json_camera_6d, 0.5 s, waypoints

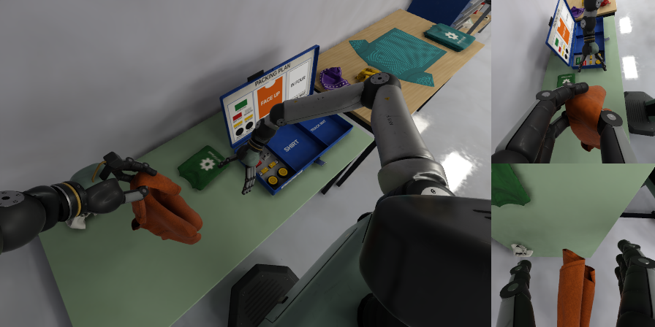R -46 54 875, -51 76 40, 72 63 -29, 126, tips 0 -76 145, 23 74 147, 0 74 147, -23 74 146. L -229 26 497, 33 -20 92, 64 77 -6, 0, tips 0 3 142, 23 12 140, 0 -10 150, -23 11 140. Base. Camera 1053, 3 -52 -85
{"right": {"position": [-0.046, 0.054, 0.875], "rotation": [0.475, -0.141, 0.868, 0.719, 0.631, -0.291], "gripper": 0.126, "thumb": [0.000, -0.076, 0.145], "index": [0.023, 0.074, 0.147], "middle": [0.000, 0.074, 0.147], "ring": [-0.023, 0.074, 0.146]}, "left": {"position": [-0.229, 0.026, 0.497], "rotation": [0.693, -0.609, -0.385, 0.639, 0.766, -0.061], "gripper": 0.000, "thumb": [0.000, 0.003, 0.142], "index": [0.023, 0.012, 0.140], "middle": [0.000, -0.010, 0.150], "ring": [-0.023, 0.011, 0.140]}, "base": [0.000, 0.000, 0.000]}

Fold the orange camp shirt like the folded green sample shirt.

{"right": {"position": [-0.047, 0.058, 0.881], "rotation": [0.489, -0.113, 0.865, 0.703, 0.639, -0.314], "gripper": 0.126, "thumb": [0.000, -0.075, 0.145], "index": [0.023, 0.074, 0.147], "middle": [0.000, 0.074, 0.147], "ring": [-0.023, 0.074, 0.146]}, "left": {"position": [-0.229, 0.023, 0.493], "rotation": [0.693, -0.609, -0.385, 0.640, 0.766, -0.061], "gripper": 0.000, "thumb": [0.000, -0.015, 0.131], "index": [0.023, 0.013, 0.140], "middle": [0.000, 0.014, 0.139], "ring": [-0.023, 0.013, 0.140]}, "base": [0.000, 0.000, 0.000]}
